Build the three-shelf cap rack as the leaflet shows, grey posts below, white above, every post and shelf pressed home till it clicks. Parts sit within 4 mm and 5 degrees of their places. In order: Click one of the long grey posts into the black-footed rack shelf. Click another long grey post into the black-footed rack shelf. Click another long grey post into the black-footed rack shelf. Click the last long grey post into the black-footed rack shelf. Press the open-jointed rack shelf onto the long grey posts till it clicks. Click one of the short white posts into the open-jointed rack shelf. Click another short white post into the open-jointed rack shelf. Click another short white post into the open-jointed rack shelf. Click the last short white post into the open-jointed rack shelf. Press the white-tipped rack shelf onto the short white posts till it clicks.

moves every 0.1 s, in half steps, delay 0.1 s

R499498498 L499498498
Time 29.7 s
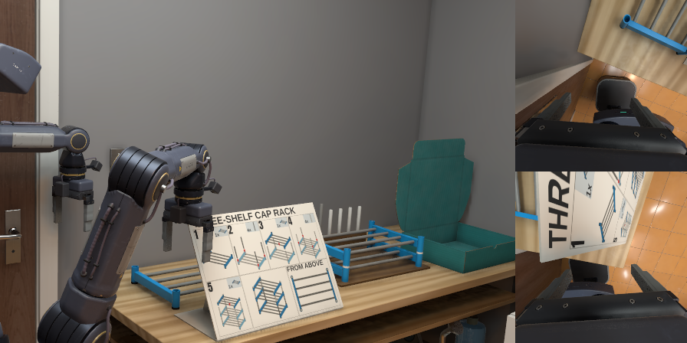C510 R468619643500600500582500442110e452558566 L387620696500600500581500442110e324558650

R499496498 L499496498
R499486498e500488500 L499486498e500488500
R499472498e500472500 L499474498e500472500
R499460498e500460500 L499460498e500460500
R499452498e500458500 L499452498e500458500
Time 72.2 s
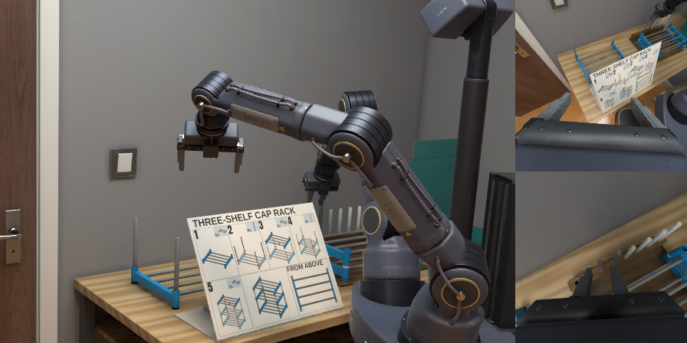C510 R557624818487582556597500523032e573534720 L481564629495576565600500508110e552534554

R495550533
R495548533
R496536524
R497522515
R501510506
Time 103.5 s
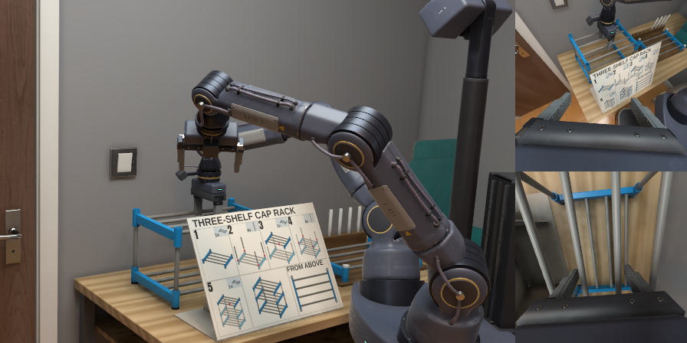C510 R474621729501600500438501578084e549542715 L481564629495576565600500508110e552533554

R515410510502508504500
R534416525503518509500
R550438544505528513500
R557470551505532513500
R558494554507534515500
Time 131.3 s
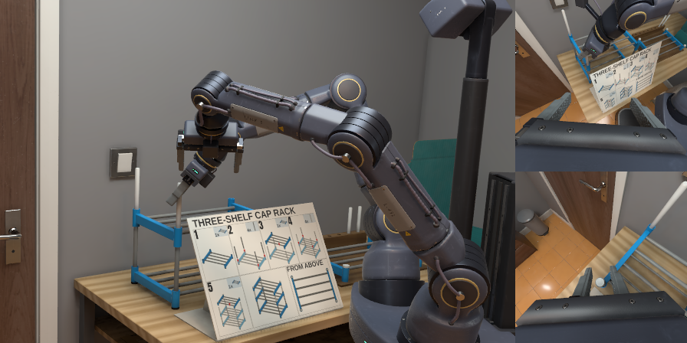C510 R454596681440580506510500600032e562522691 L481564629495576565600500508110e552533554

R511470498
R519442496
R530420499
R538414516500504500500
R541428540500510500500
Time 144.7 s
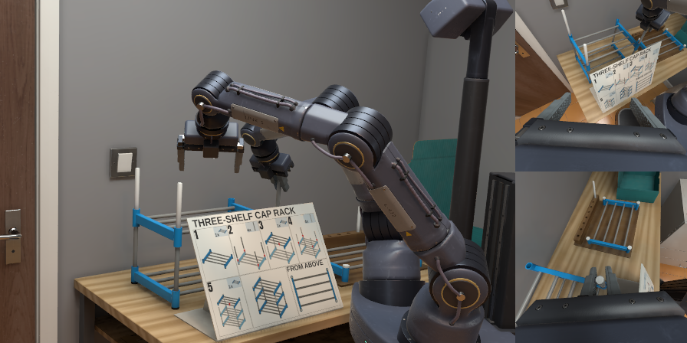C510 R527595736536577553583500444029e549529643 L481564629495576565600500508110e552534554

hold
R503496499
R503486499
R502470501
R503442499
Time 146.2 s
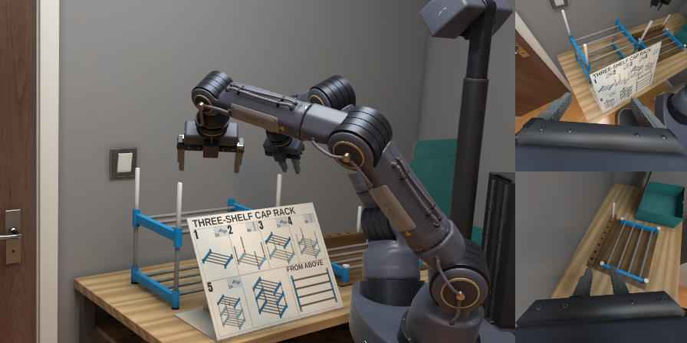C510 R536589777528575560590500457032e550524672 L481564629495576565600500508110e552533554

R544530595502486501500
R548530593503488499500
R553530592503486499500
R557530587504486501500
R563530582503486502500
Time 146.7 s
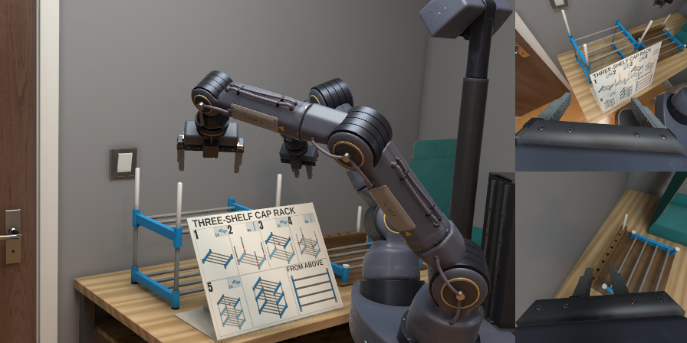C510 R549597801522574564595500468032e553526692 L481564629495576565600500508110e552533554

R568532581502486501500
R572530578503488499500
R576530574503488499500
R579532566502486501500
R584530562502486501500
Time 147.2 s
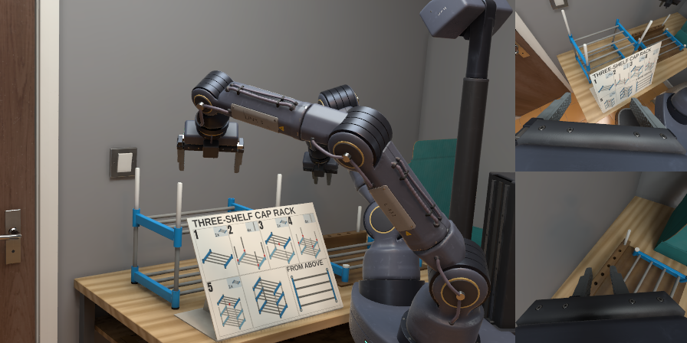C510 R567605821514573567598500479032e562531710 L481564629495576565600500508110e552533554

R588530560503488499500
R590530556503488499500
R590530552502488501500
R592530550502488501500
R589532551503488499500
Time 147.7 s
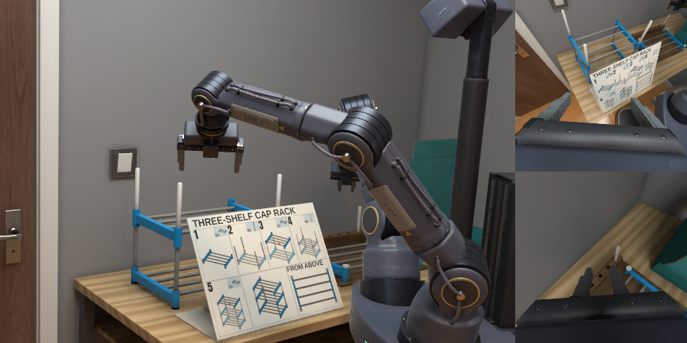C510 R590613837507571570599500490032e578537725 L481564629495576565600500508110e552534554

R575546549503492499500
R553556543502494501500
R527550528
R514532515
R504514505
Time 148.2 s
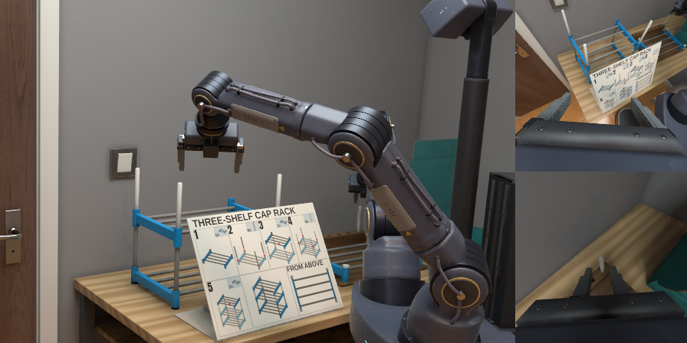C510 R601624846504571571600501495032e588547735 L481564629495576565600500508110e552534554

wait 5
R502498497
hold
hold
hold
R501506506
R501516516
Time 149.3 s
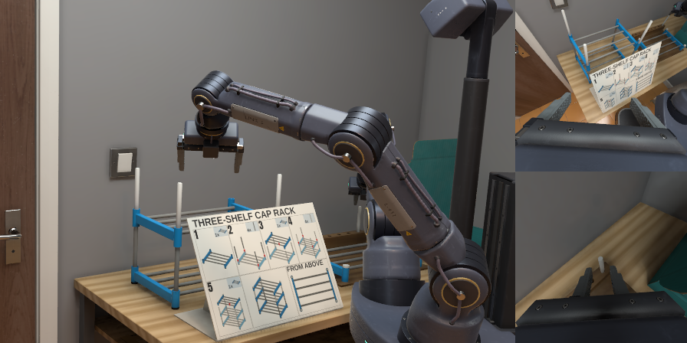C510 R601626847504571571600500494032e589549737 L481564629495576565600500508110e552534554

R503534531
R505542542
R504550547
R504546547
R502536536
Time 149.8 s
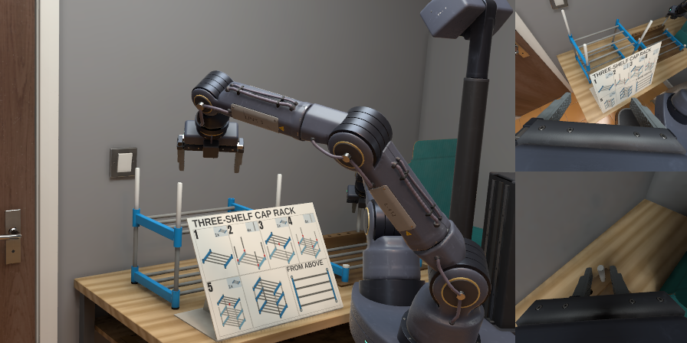C510 R602637858504571570600501494032e589565745 L481564629495576565600500508110e552534554

R504522522501500498500
R503508509
hold
hold
hold
R504498498500500500468
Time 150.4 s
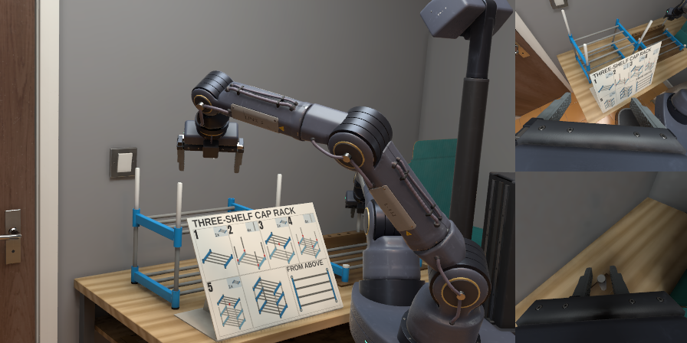C510 R602641861504571571600500494032e589570747 L481564629495576565600500508110e552534554

hold
hold
R501498498
hold
hold
R501490498
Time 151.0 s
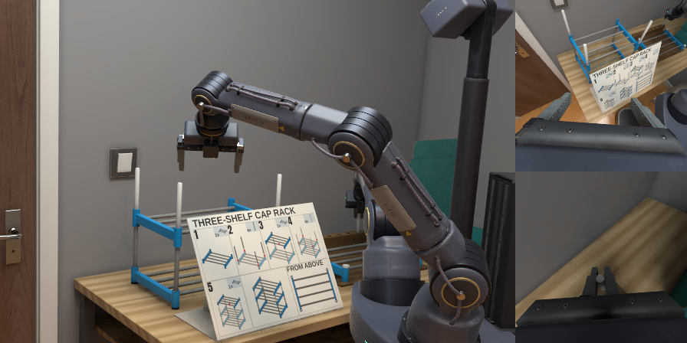C510 R602641861504571571600500494011e589570748 L481564629495576565600500508110e552534554

R502478497
R504454498
R504428498
R491410492500498500500
R471408478499494502500
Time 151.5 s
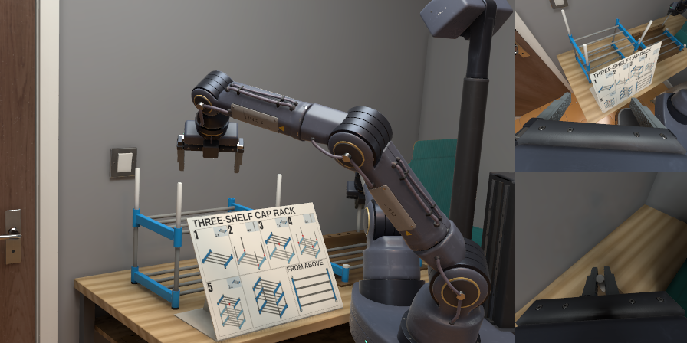C510 R601627861504571571600499495011e588563745 L481564629495576565600500508110e552534554

R449422461499488502500
R430444447500484500500
R414460439500482500500
R410464436500482500500
R415466437500482500500
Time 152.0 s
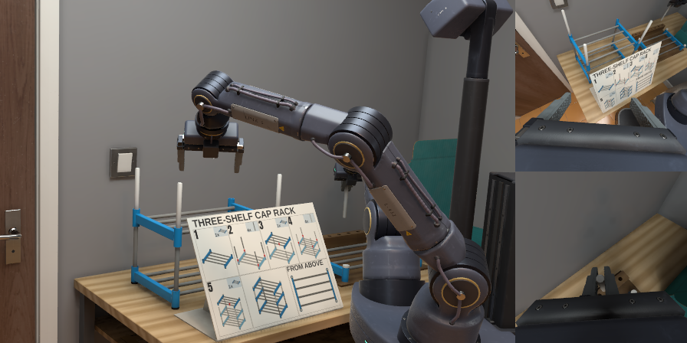C510 R582613848494571571600500508011e583544733 L481564629495576565600500508110e552534554

R415466437500482500500
R411466435499482502500
R413466436499482502500
R411464435500482500500
R413464436500482500500
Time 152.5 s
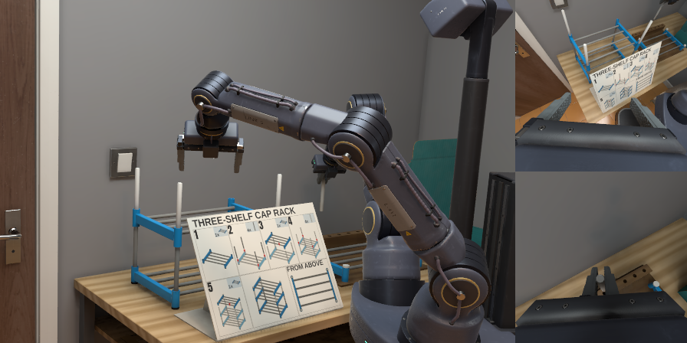C510 R559604831483570569597500525011e579532720 L481564629495576565600500508110e552534554

R413464436500482500500
R415466437499482502500
R415464437499482502500
R411464435500482500500
R411464435500482500500
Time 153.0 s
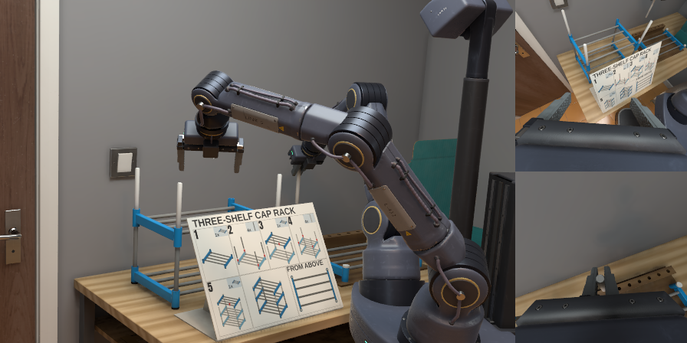C510 R538596817473571565592500539011e578526711 L481564629495576565600500508110e552534554

R415466437500482500500
R411464435500482500500
R413466436500482500500
R411464435499482502500
R415464437499482502500
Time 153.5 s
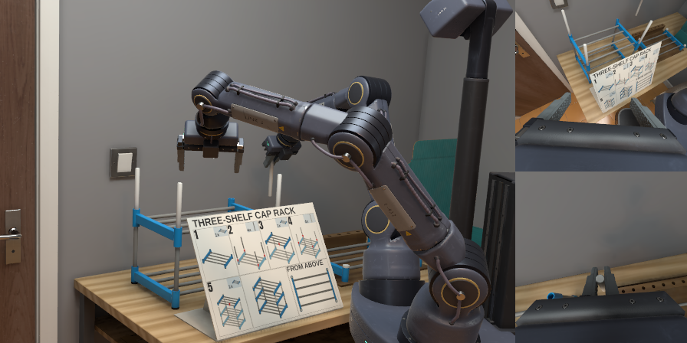C510 R512587799462571560584500554011e578522703 L481564629495576565600500508110e552533554

R413464433500480500500
R414466434500482500500
R416472435500482500500
R427490443500484500500
R448506459502488501500
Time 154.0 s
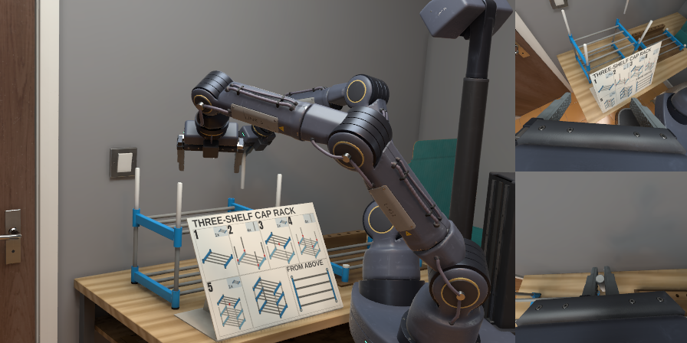C510 R489580782453571552574500567011e575522702 L481564629495576565600500508110e552533554

R474522478
R497522493499498502500
R504510498
hold
hold
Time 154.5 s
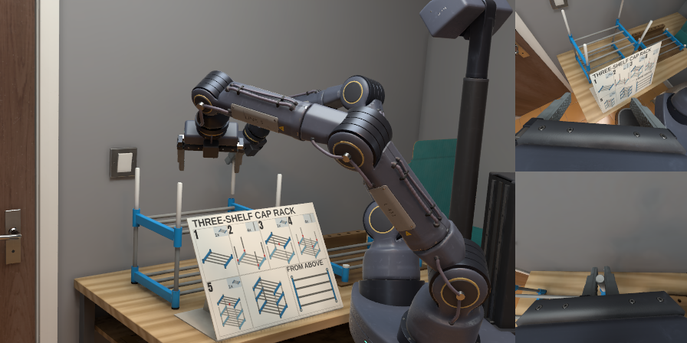C510 R486584780451571551572500569011e574522702 L481564629495576565600500508110e552533554

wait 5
R500506500
R497516501
R498522499
R501522498
R504524498
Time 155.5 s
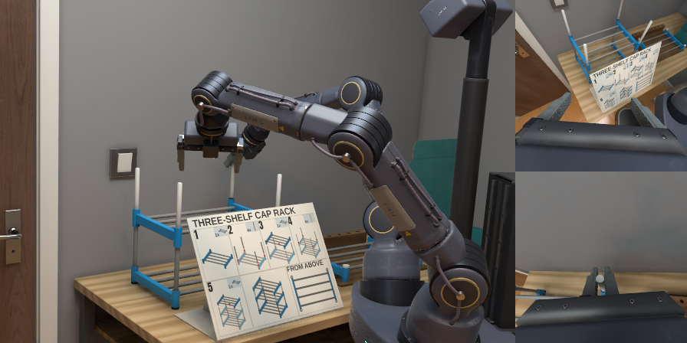C510 R485588780451571551572500569011e572523703 L481564629495576565600500508110e552533554

R504528498
R501530498
R501530498
R504526498
R503532499
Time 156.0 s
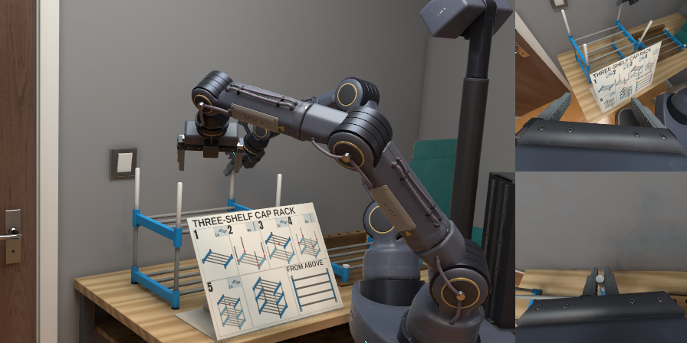C510 R485593780451570551572500569011e570524704 L481564629495576565600500508110e552533554

R503534499
hold
R503528499
R503522499
R503516499
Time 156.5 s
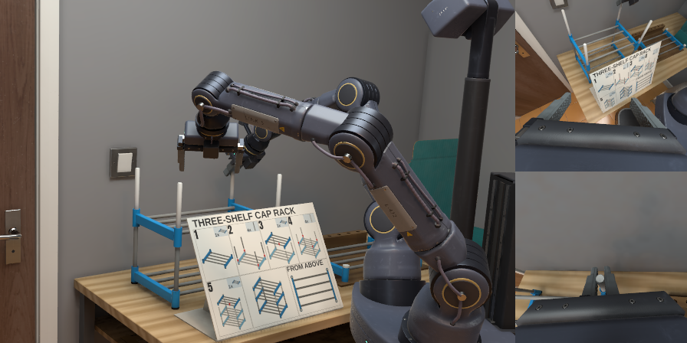C510 R485593780450570552572500569011e570524704 L481564629495576565600500508110e552534554

R503510499
hold
hold
hold
R504510498498500499540
R504510498498500499540
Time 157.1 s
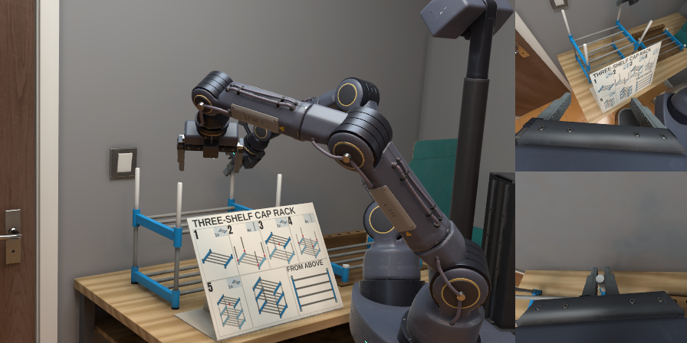C510 R485593780450570552572500569011e571524704 L481564629495576565600500508110e552534554

R504510498499500497540
R500500500500500500540
R502494497500500500540
R504494498500500500540
hold
